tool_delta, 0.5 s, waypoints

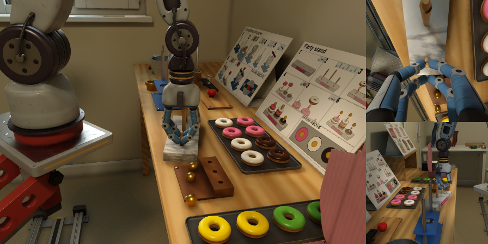R 2 340 666, 1 100 1, 100 -1 -7, 3, tips 19 -9 146, 18 10 145, -18 6 145, -18 -6 145. Base. Camera 402, 1 41 91, 100 -2 0

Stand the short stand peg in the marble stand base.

R499500495501499500497t500505499i500491497m500496498r500504499 B500500500
